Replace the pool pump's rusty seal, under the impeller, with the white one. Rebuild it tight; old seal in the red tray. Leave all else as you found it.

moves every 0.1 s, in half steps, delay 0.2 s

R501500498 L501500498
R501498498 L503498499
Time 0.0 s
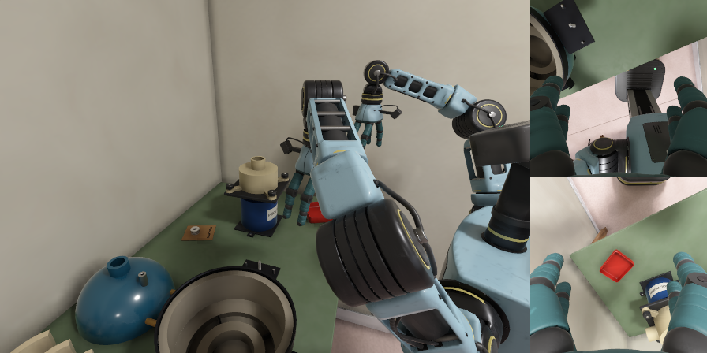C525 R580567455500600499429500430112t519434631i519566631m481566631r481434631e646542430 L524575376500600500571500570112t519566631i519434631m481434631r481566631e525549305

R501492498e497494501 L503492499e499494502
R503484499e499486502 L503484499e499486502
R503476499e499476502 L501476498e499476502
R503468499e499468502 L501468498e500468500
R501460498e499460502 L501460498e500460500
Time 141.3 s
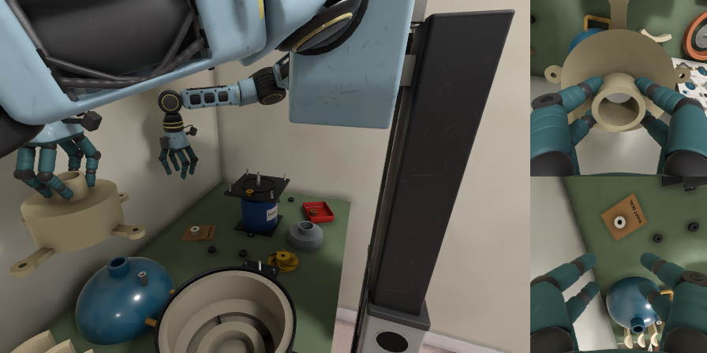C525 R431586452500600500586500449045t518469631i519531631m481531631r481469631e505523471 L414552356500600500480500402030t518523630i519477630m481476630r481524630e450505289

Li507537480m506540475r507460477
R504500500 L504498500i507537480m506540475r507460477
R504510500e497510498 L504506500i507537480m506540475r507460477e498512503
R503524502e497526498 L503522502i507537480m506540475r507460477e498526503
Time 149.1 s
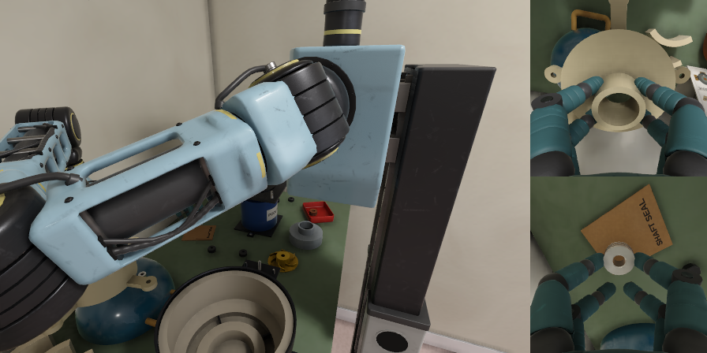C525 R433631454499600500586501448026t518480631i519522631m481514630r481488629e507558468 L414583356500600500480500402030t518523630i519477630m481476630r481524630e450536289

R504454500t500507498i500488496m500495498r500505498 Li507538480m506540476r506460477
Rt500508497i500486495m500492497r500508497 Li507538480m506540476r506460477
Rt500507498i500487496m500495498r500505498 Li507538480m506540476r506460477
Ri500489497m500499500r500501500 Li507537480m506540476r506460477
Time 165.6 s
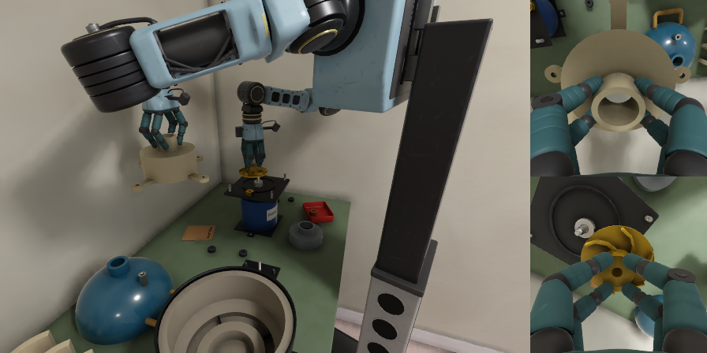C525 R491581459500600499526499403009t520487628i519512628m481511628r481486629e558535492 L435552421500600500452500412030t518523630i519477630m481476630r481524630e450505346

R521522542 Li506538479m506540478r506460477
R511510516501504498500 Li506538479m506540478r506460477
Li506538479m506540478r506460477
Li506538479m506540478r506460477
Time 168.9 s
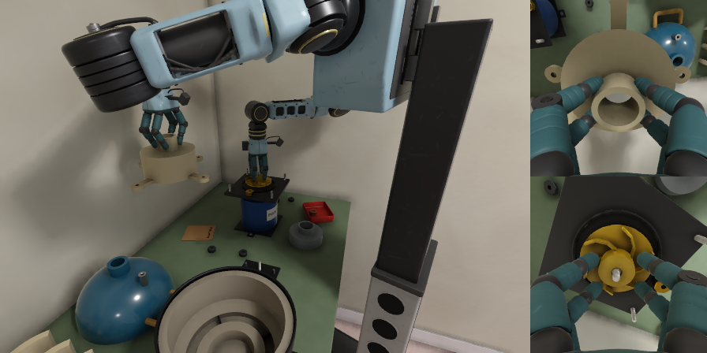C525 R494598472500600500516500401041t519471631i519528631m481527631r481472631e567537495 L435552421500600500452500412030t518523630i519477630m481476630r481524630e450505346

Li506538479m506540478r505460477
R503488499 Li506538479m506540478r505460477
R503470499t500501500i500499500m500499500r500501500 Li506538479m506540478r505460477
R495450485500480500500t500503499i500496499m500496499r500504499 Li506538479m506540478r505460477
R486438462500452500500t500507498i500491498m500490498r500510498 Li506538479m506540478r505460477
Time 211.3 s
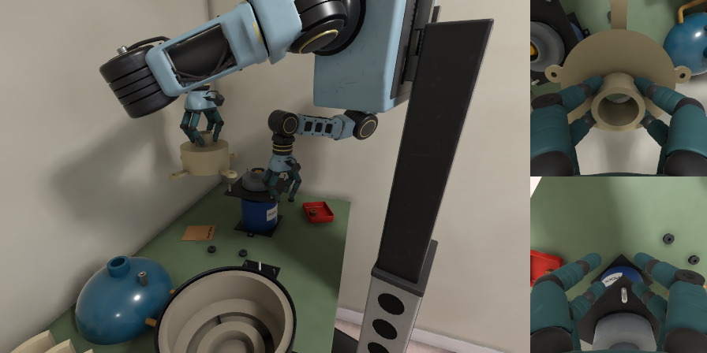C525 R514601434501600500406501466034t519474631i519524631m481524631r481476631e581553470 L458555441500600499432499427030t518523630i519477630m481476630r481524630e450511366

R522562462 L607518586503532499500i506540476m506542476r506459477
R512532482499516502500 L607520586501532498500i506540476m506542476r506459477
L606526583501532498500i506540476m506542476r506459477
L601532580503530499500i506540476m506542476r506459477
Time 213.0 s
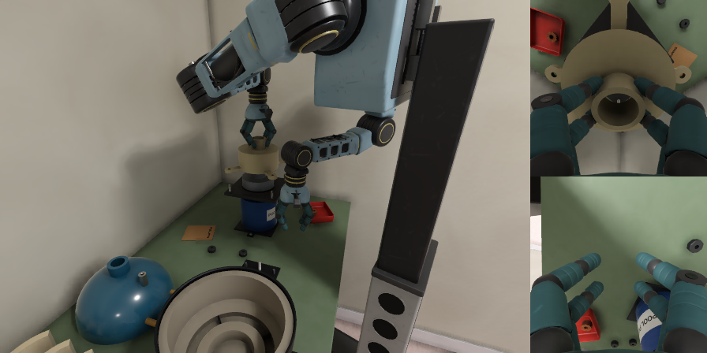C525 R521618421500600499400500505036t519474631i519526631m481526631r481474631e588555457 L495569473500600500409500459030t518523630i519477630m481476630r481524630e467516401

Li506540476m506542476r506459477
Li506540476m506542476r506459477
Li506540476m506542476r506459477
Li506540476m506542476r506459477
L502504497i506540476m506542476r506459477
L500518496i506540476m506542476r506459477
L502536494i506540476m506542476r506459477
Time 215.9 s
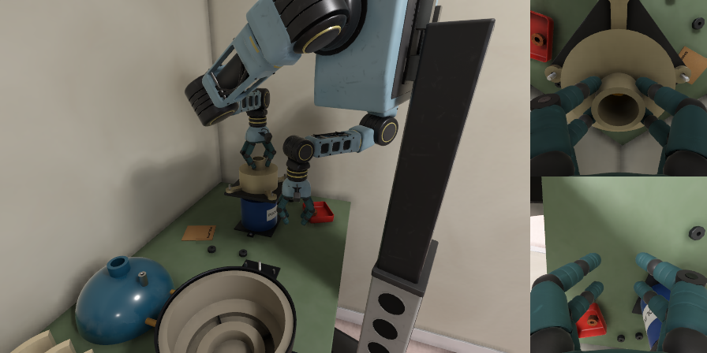C525 R523615426500600500401500513036t519474631i519526631m481526631r481474631e591555459 L494587472500600500409500459036t518526630i519474631m481473630r481527630e471523400

R568488589501536498500 L499404494500490500500t500505501i500494501m500495501r500505501
R564492592500536500500 L494378487500476500500t500496501i500504501m500504501r500496501
R560492596502538501500 L484382470500442500500t500495501i500505501m500505501r500496501
R553494599502540501500 L476410453500408500500i500505500m500505500r500495500e465488466
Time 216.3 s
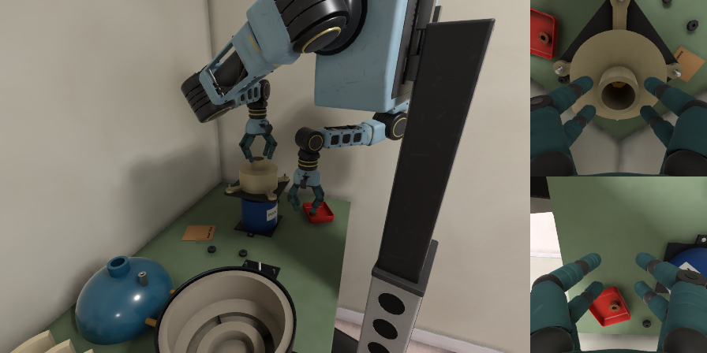C525 R534612440500600499405500531036t519474631i519526631m481526631r481474631e604552466 L494578472500600500410500456053t518534631i519465631m481465631r481534631e469521400

R546496599503542499500 L470454440498382499500t500496500i500505500m500505500r500495500
R539496602501542498500 L468494432498370499500t500495499i500508499m500508499r500493499
R531496603501542498500 L470528428498366499500t500486496i500522494m500522494r500479494
R523498605501544498500 L474548426500366500500t500494499i500509498m500509498r500492498
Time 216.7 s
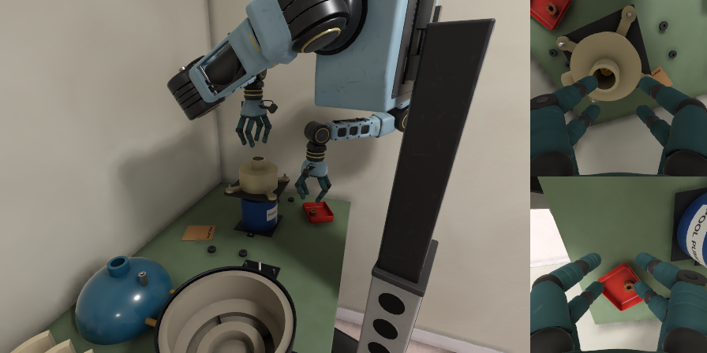C525 R542611457499600499414500551036t519474631i519526631m481526631r481474631e615547472 L491565465500600501440501420041t518528631i519471631m481471631r481528631e464518395

R514500604501544498500 L478562427500366500500t500502501i500497501m500497501r500503501
R502502604503544499500 L483572427500366500500
R491504602502544501500 L487578428498366499500i500491502
R483506601502544501500e475506520 L492584428498368499500
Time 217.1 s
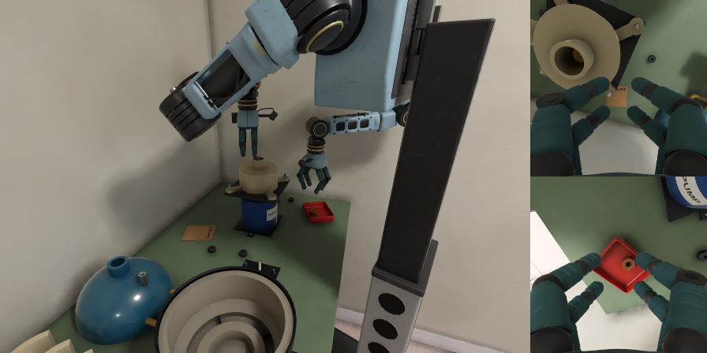C525 R545611474500600499429501570036t519474631i519526631m481526631r481474631e620543476 L487572454500600501510501400026t518522630i519480630m481480630r481520629e463526383

R473510597500544500500 L495588430499368502500
R464512596500542500500 L497592431499368502500e536548423
R454518589500540500500 L500596438499366502500e542544427
R447522585502538501500 L501598439500366500500e547542431
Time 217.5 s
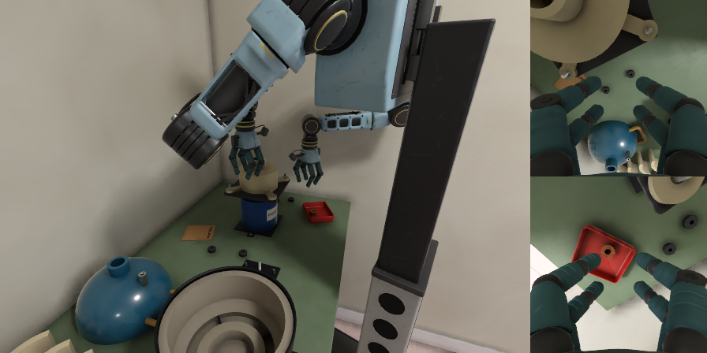C525 R541613490500600499448501585036t519474631i519526631m481526631r481474631e617543479 L486585443500600500574500433035t518526631i519474631m481475631r481525631e467536370

R440530578502536501500 L503602444500366500500e555540438
R436536573503532499500 L503606447500366500500
R434546565503530499500 L503610452500368500500
R435558556502526501500 L502614453501368503500
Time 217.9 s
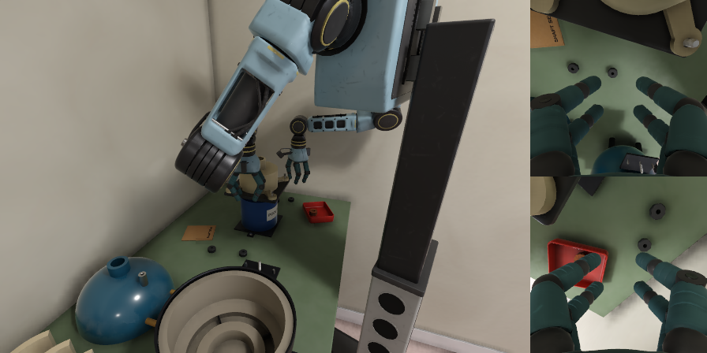C525 R533617504500600499467501594036t519474631i519526631m481526631r481474631e606547481 L486601434501600500600499500036t518526631i519474631m481474631r481526631e475543359

R443568544502520501500 L501618458501368503500
R453572532502514501500 L501620462501372503500e570528484
R466570519502508501500 L499616468502390501500
R477560509 L499602476500414500500
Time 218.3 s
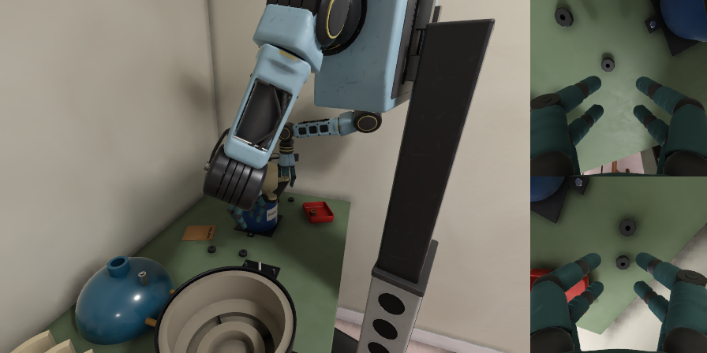C525 R522626513500600499481501598036t519474631i519526631m481526631r481474631e590549482 L486620427500600500575500567036t518526631i519474631m481474631r481526631e486548353

R489540502 L500568486500448500500
R496520500
R501508498502500501500 L501512498501490503500
hold
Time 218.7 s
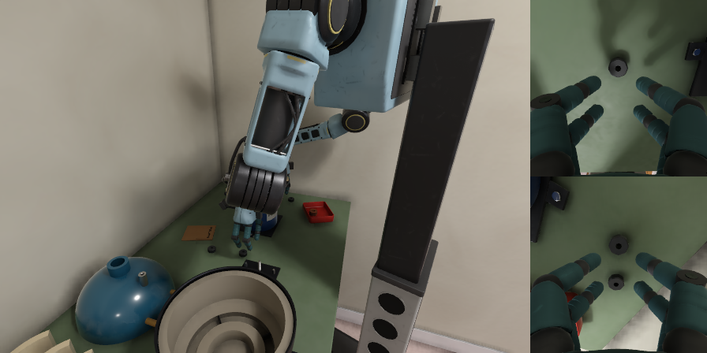C525 R519636514500600499484501599036t519474631i519526631m481526631r481474631e580548482 L485635424501600499538500593036t518526631i519474631m481474631r481526631e495552353

R501500498 L501500498
hold
hold
hold
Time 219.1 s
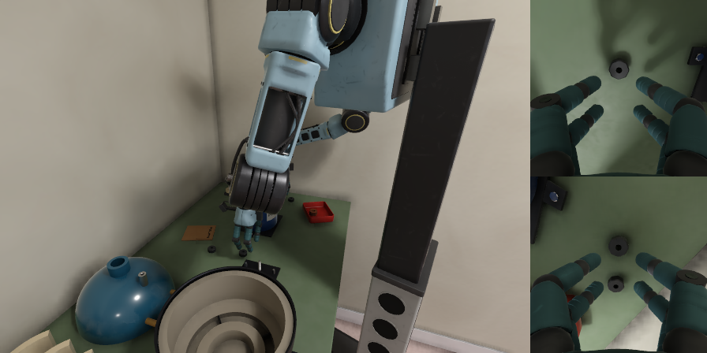C525 R519636514500600500484500599036t519474631i519526631m481526631r481474631e580548482 L485636424500600500535500594036t518526631i519474631m481474631r481526631e495552354

hold
L500498500
hold
hold
L500500500
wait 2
R501500498 L501502498
R501510498 L499512497500502500500
R501524498500496500500 L499528497
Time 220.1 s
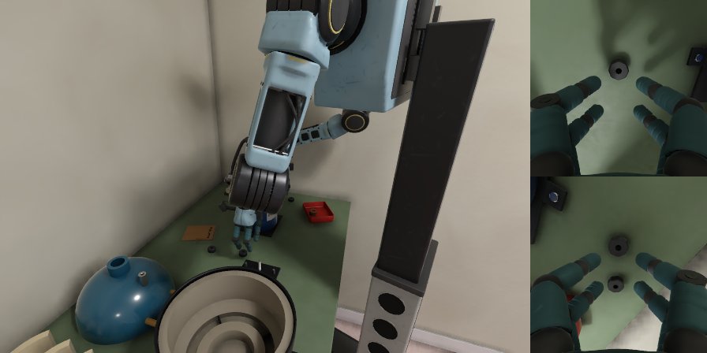C525 R518636514500600500484500599036t519474631i519526631m481526631r481474631e580548482 L485636424500600500535500594036t518526631i519474631m481474631r481526631e495552354

R501540498 L499542497
R500548500 L500550500
R501544498 L501544498
R501534498 L501536498
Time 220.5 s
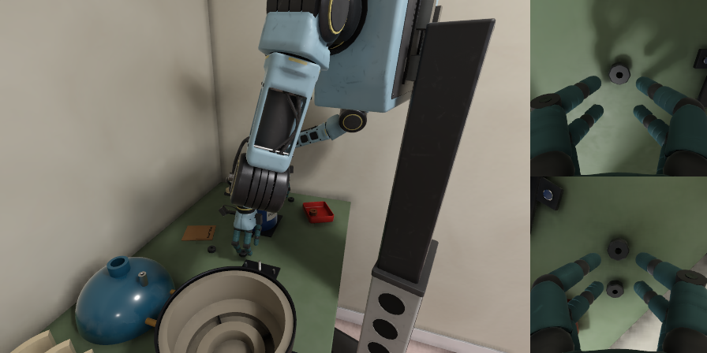C525 R519640514500600499482501598036t519474631i519526631m481526631r481474631e577548482 L485640424500600499536501593036t518526631i519474631m481474631r481526631e496552355

R501522498 L501524498
R501514498 L501514498
L501506498
hold
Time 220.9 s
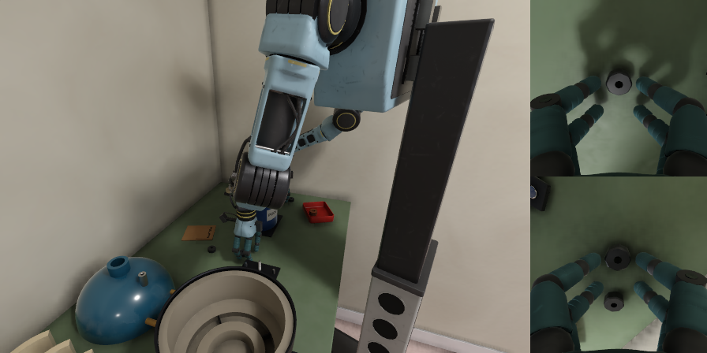C525 R519646515500600499482501598036t519474631i519526631m481526631r481474631e572547481 L485646424500600500536500593036t518526631i519474631m481474631r481526631e497553359

hold
Rt500505500i500495500m500495500r500505500 Lt500495500i500505500m500505500r500495500
hold
Rt500505500i500495500m500495500r500505500 Lt500495500i500505500m500505500r500495500
R503500499t500505500i500495500m500495500r500505500 L501500498t500495500i500505500m500506500r500495500
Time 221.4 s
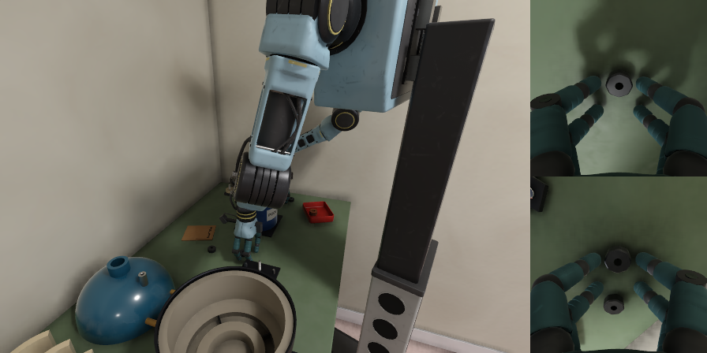C525 R518647515500600500482500598035t519475631i519525631m481525631r481475631e571547481 L485647424500600500536500593035t518525631i519474631m481475631r481525631e497553359

Rt500505500i500495500m500495500r500505500 Lt500495500i500505500m500505500r500495500
Rt500506498i500490497m500491497r500510497 Lt500498500i500503500m500502500r500498500
Rt500519492i500470486m500472486r500528486 Lt500489495i500518493m500517493r500483493
Rt500529483i500457470m500460472r500540472 Lt500479489i500533482m500531482r500470483
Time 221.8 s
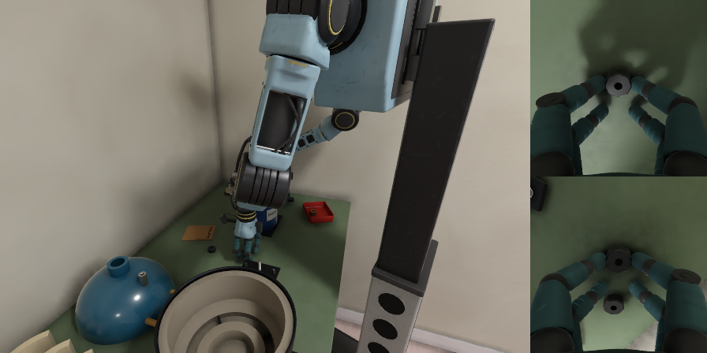C525 R519647515500600500482500598024t519481631i519520631m481519631r481481631e571547481 L485647424500600500536500593023t518519631i519480631m481481631r481519631e497553359

Rt500526486i500460474m500469479r500531479 Lt500476488i500536479m500533480r500468481
Rt500525488i500462477m500477486r500523486 Lt500478490i500535481m500521487r500479488
Rt500522490i500463479m500479488r500520488 Lt501479491i500534482m500518490r500482490
Ri500464480m500480489 Lt501480491i500533482
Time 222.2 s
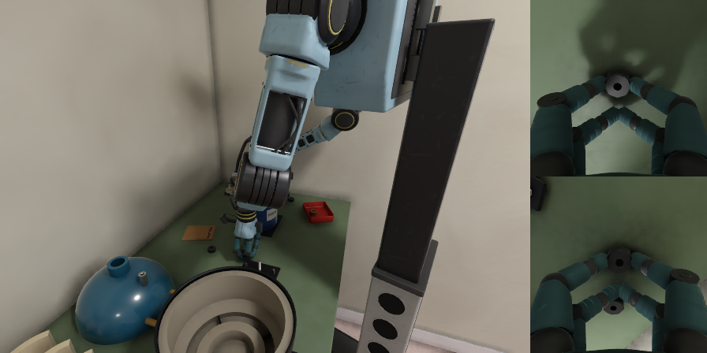C525 R519647515500600500482500598019t519484629i519519631m481505625r481495625e571547481 L485647424500600500536500593019t518517630i519481631m481495626r481505626e497553359

Rt500521491i500465481m500481489r500519489 Lt500480492i500532483m500517490r500483490
Rt500519492i500467483m500483490r500517490 Lt500481492i500531484m500516490r500484491
Rt500518493i500469484m500485491r500516491 Lt500482493i500530485m500515491r500485492
R498488499t500517494i500471486m500487493r500514493 L501488498i500529486m500514492r500486493
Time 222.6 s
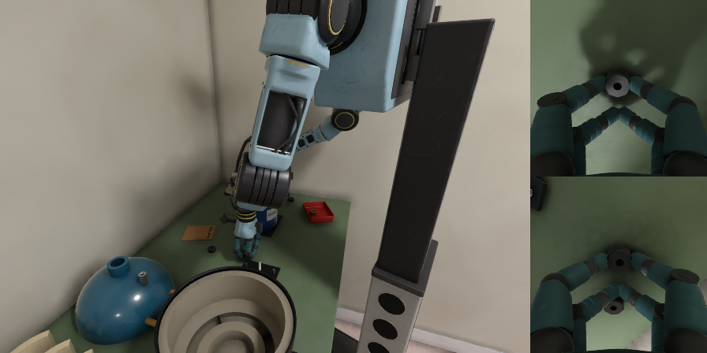C525 R519647515500600500482500598019t519483630i519519631m481505626r481495626e571547481 L485647424500600500536500593019t519517630i519481631m481495626r481505626e497553359

R496468502502496501500t500516494i500472487m500488493r500513493 L501472498t500483494r500487493
R482442512502478501500i500473488m500489494r500512494 L504446498500502500500i500528487m500513493e487496472
R460414529500450500500t500515495i500475489m500490495r500511495 L507422497t500484494i500527488m500512494r500488494e483494463
R438394541501422498500t500514495i500476489m500491495r500509495 L511402498500504500500i500526488m500511494r500489494e481492459
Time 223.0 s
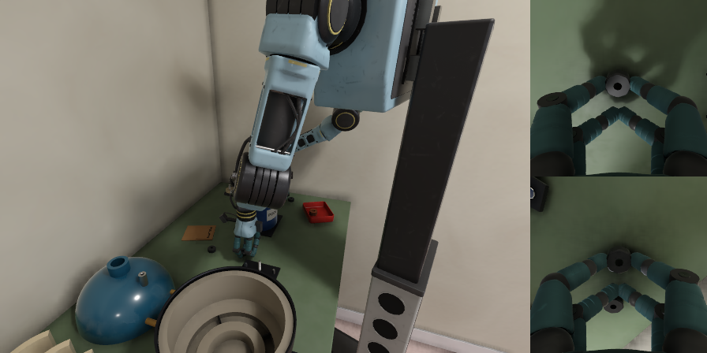C525 R518646515500600500482500598020t519483630i519518631m481505627r481494627e572547481 L485645424500600500536500593020t519517630i519481631m481495626r481506627e497553358

R419382545500398500500i500477490m500492496 L516386498500504500500t500486494i500524489m500510495r500491495e484490461
R410380540500384500500t500513495i500478491m500493496r500508496 L523376501500506500500t500486495i500523490m500509496r500492496e487490465
R407384526500378500500t500513496m500493497r500507497 L533372500498510499500t500487495i501522491m500508496
R410388511501376498500t500512496i500479492 L546376503498514499500
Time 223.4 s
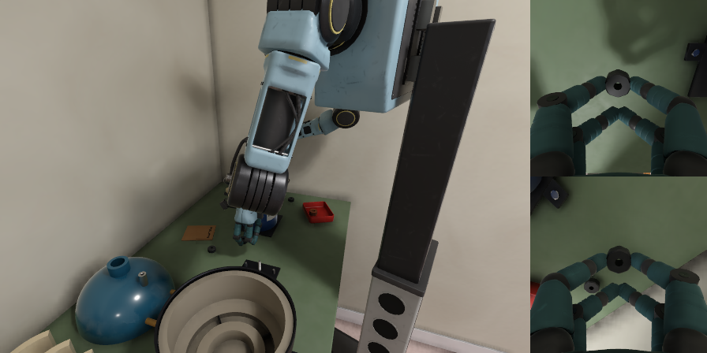C525 R510631520500600500449500586020t519482630i519519631m481506627r481494627e571544486 L486632424499600500538500593020t519517630i519481631m481495627r481506627e495552352

R413394494501376498500m500494497r500506497 L556380510498518499500t500487496i501522491m500508496r500493497
R418398476501374498500i500480492 L566388519500524500500
R421402461498374499500t500512496m500495497r500505497 L578400531500528500500e502508542
R427408443498376499500t500511496i500481492 L582416546498532499500t500488496i501520492m500506497r500494497
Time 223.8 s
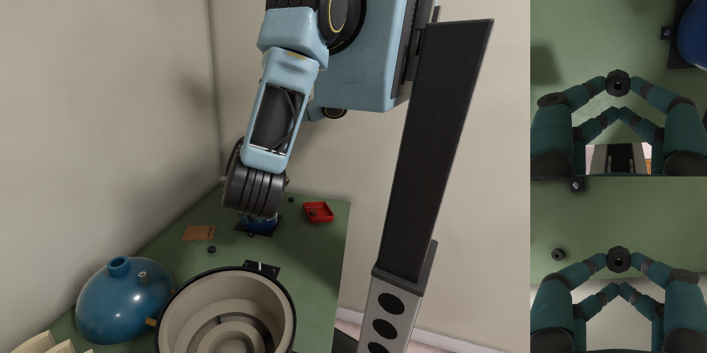C525 R495613523500600500406500535020t519482631i519519631m481506627r481494627e562537492 L492612425500600500544500590020t519517630i519481631m481494627r481506627e494551348

R434416426498376499500i500481493m500495498r500505498 L581434559498536499500t500489496i501519493m500505498r500495498
R443434418500386500500 L571452567498534499500t500490496i501518493m500504498r500496498
R458460418500402500500t500512496i500480492m500494497r500506497 L556468567500530500500i501517494m500503499r500497499
R473482435500430500500 L541482555500522500500t500490497i501517494
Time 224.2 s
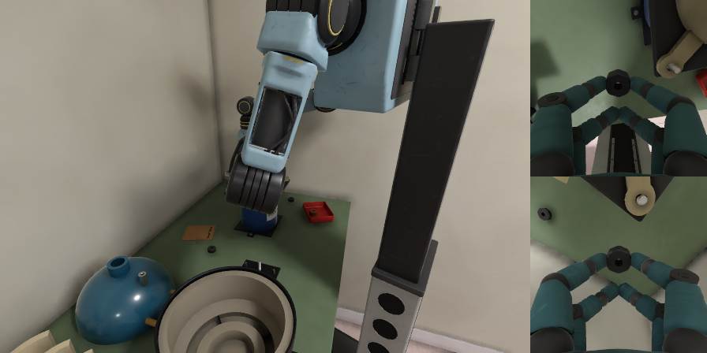C525 R483598515500600500405500467020t519482631i519519631m481506627r481494627e556532494 L504598432500600500558500582020t519517631i519481631m481494627r481506627e495552356

R485496457 Li501517494
R495500478500482500500 L510496514501506498500i501519493m500505498r500495498
Rt500511496i500481492m500495498r500505498 Li501518493
Li501517493m500504498r500496498
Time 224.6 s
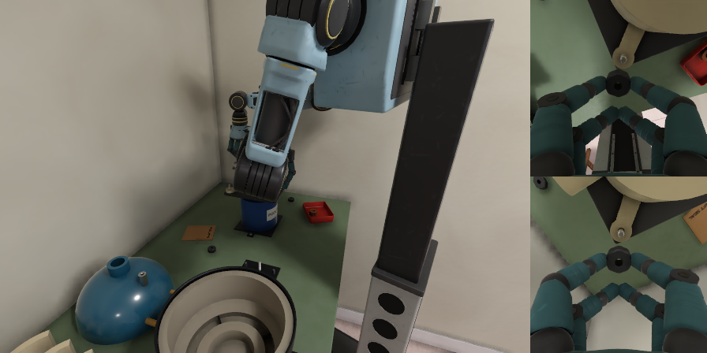C525 R477594504500600500429500429020t519482631i519519631m481506627r481494627e553531492 L511594441499600499569501573021t519518631i519481631m481494627r481507627e497553368

R501498498 Lt500490497i501516495m500503499r500498499
R501500498 L500502500t500491497i502514495m500501499r500499499
R506504494 L495508504i502514495
R512512489 L489514510t500492497i502514495
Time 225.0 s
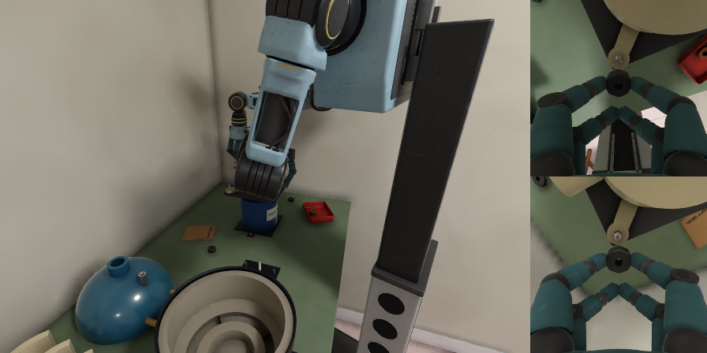C525 R477594503500600500431500427020t519482631i519519631m481506627r481494627e553531492 L512594442500600500569500572021t519518631i519481631m481494627r481507627e497553368

R517518485 L485518512i502514495
R520520484 L484520514t500491497i502515494m500503499r500498499
R515522488 L489522510t500489496i502517493m500504498r500496498
R510524492 L494524506t500488496i502519492m500506497r500494497
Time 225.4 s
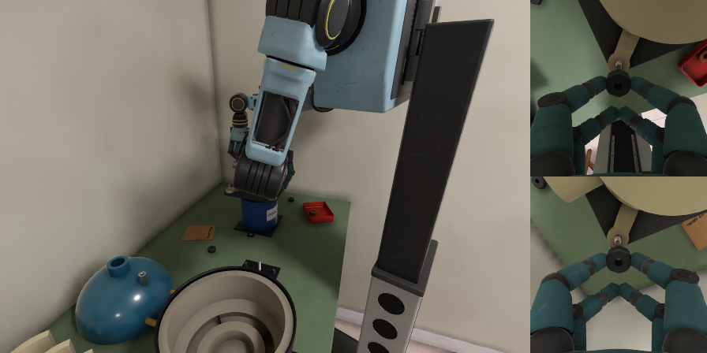C525 R478595502500600500431500428020t519482631i519519631m481506627r481494627e554532492 L510595443500600500569500572021t519518631i519481631m481493627r481507627e497553369

R505520496 L499522502i502519492
R502516497 L501518498i502519493e494498501
Li502519493
Li502519492m500506497
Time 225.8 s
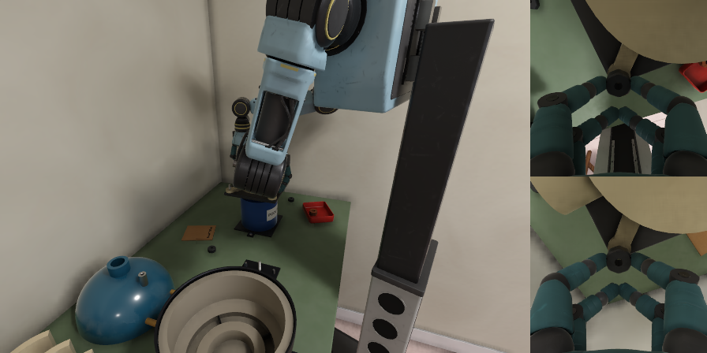C525 R480599501500600500431500428020t519482631i519519631m481506627r481494627e555534491 L508599445500600500569500572020t519518631i519481631m481494627r481507627e496552369

Li502519492
Li502519493
Li502519493
Li502520492
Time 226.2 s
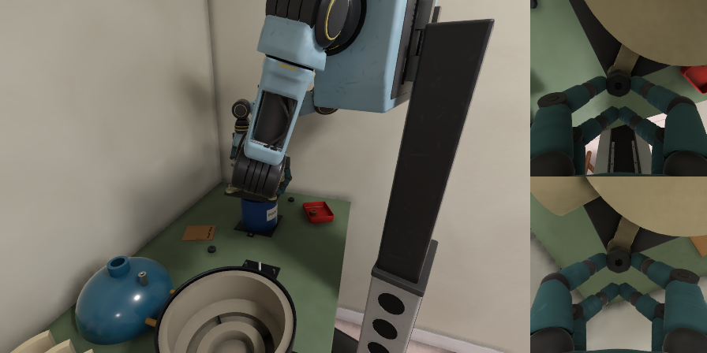C525 R480600501500600500431500428020t519482631i519519631m481506627r481494627e555534491 L509601444500600500569500572020t519518631i519481631m481494627r481507627e496552369

R501500498500504500500 L499500497500504500500i502520492
R503504499500510500500 L499504497500508500500i502519492
R504506500500522500500 L498506496500522500500i503519492
R506508502500538500500 L496508495500538500500i503519492
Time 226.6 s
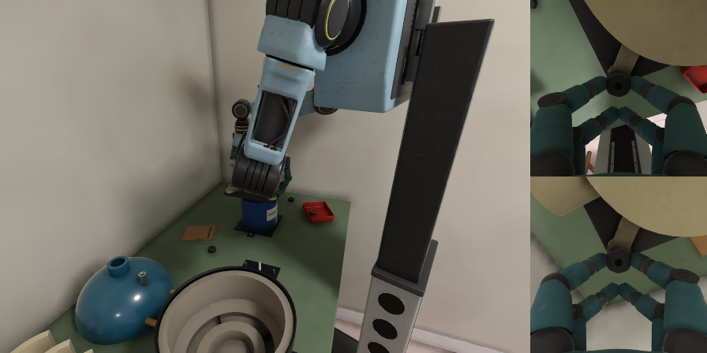C525 R480600501500600500431500428020t519482631i519519631m481506627r481494627e555534491 L509601444500600500569500572020t519518631i519481631m481494627r481507627e496552369

R509506504500556500500 L493506493500556500500i503519492
R512504503500574500500 L491504492500572500500i503520492
R512500503500570500500t500506499i500490497m500498499r500502499 L490502493500570500500t500494498i501510497m500503499r500497499
R509498501500548500500t500501500i500499500m500501500r500500499 L492498495500548500500t500499500i500499500m500499500r500499500
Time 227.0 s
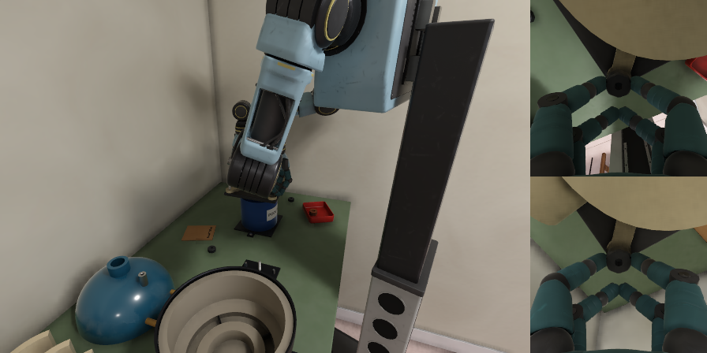C525 R481602502500600500419500441020t519482631i519519631m481506627r481494627e555535490 L508602444500600500581500559020t519518631i519482631m481494627r481507627e493551369

R504496500t500498500i500502500m500502500r500498500 Lt500502500i500498500m500498500r500502500
R501496498t500496499i500504499m500504500r500496500 L501498498t500504500i500495500m500496500r500504500
R497498501t500493500i500506500m500511502r500489502 L503498495t500506500i500493500m500489502r500511502
R497498505t500493500i500506500m500513503r500487503 L505498489t500506500i500495500m500487503r500513503
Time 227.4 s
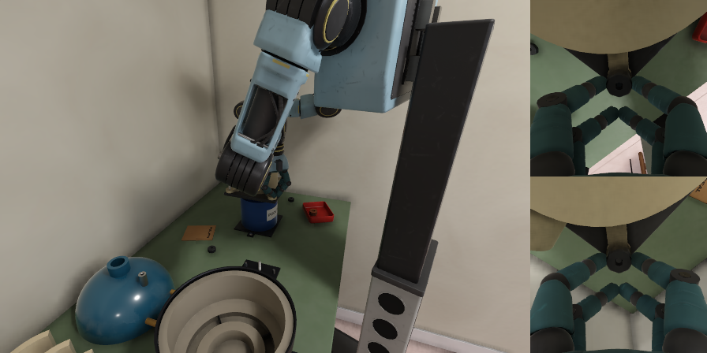C525 R482602502500600500405500468023t518481631i519520632m481508627r481493627e557536489 L507602443500600500595500532023t519520631i519480631m481493627r481507627e489550369

R494498513t500501500i500499500m500509503r500491503 L508500481t500499500i500501500m500491503r500509503
R494498520t500503500m500505502r500494502 L509500475m500494502r500505502e493498481
R489498510m500503501 L514500485r500503501
R480498483r500498501 L523498512m500498501r500502501
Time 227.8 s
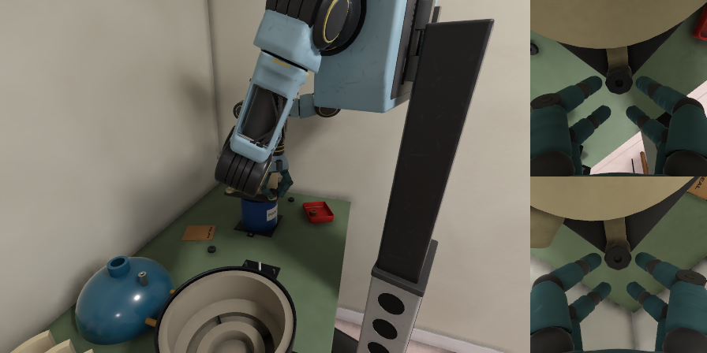C525 R481602503500600500405500469035t518475631i519525631m481518630r481482630e556536489 L507602442500600500595500532034t519525631i519475631m481482629r481518629e489550368

R489498457 L512498541
R519498441e529522495 L484498558
R540500457t501506499 L462498540i500506499
R544500502t501508499 L459500493i500508499
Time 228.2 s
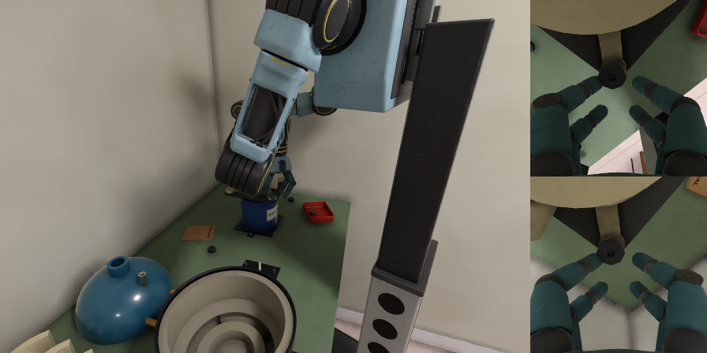C525 R479602503501600500405501469033t518473632i519522631m481521631r481479631e553535488 L509602443500600499595500532032t519522631i519473632m481479631r481521631e489550369

R522500547 L482500448
R483498567t500501500 L519500427i500501500
R462498544t500499500 L541500448
R459498493i500493499 L543500499t499494499
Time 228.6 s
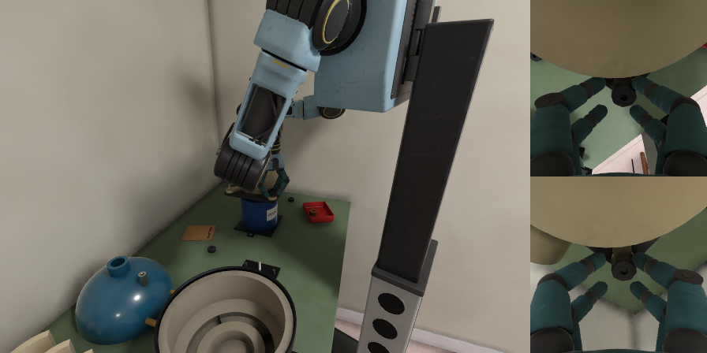C525 R484602501500600500405500468028t519479631i519524631m481521631r481479631e560537490 L504602445500600500595500532028t519523631i519479631m481479631r481521631e488549370

R483498446i500497499 L519500548e511498553
R519498427i500499500 L485500571
R543500449 L462498547
R544500502t500508499 L460498496i500506499
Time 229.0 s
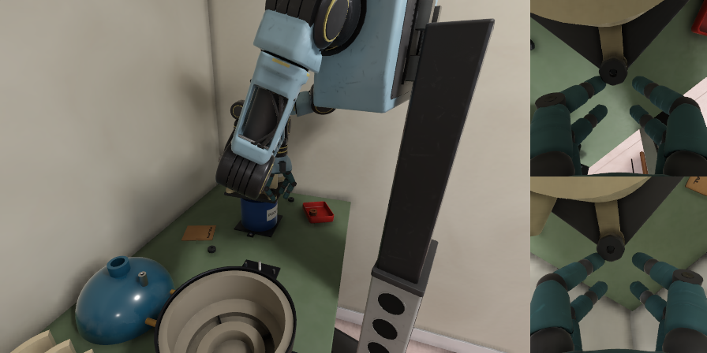C525 R479602504501600500405501469030t518475632i519522631m481521631r481479631e553534489 L509602442500600500595500532029t519521631i519477631m481479631r481521631e490550368

R522500547t500504499 L482498448
R483498567t500501500 L517498425
R462498544 L541500448t500499500
R458498492i500493499 L542502501t499494499
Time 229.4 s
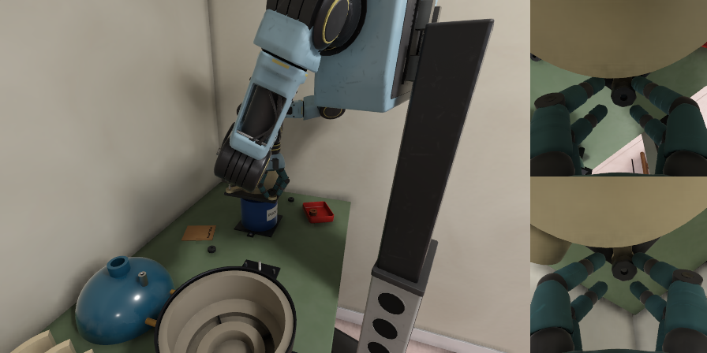C525 R484602501500600500405500468029t519479631i519524632m481521631r481479631e560538490 L504602445500600500595500532028t519523632i519478631m481479631r481521631e488549370

R482498448t500499500 L519500548
R518498428i500499500 L486500570t500499499e500490567
R543500449 L463498545
R545500500t501508499 L461498494t500501500i500507499
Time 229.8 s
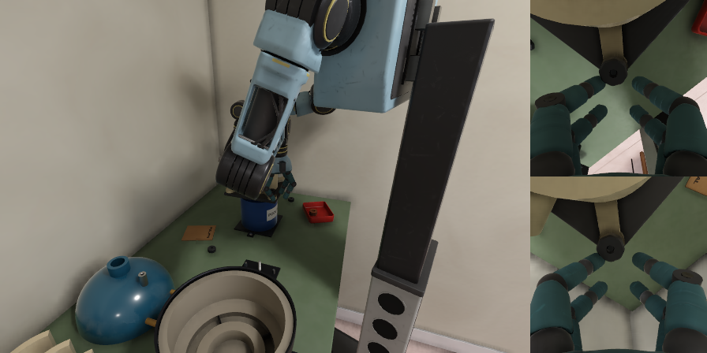C525 R479602504501600500405501469030t518476632i519522631m481521631r481479631e553534489 L509602442500600499595500532029t518521631i519476632m481479631r481521631e490550368

R521500545t500504499 L482498448i500503499
R483498567t500501500 L516500427
R462498544 L540502450
R458498494i500493498 L542500501t500494499
